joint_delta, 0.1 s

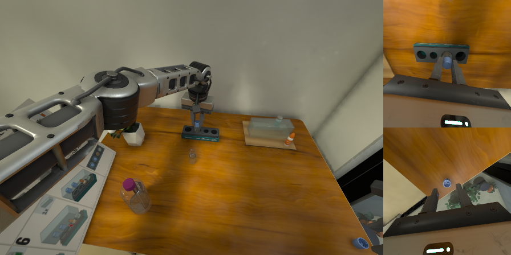R joints 8 116 -53 130 -96 40 -32, 219 -427 70, 0 1 -100, 87 -50 0, 43. L joints 84 -9 -109 27 -77 77 -160, 581 9 81, 1 0 -100, 26 97 0, 21. Torso joints 381. Base. Camera 121 5 507, 71 4 -70, 6 -100 0

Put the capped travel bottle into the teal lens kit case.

L500497500496500501499510 B500500500
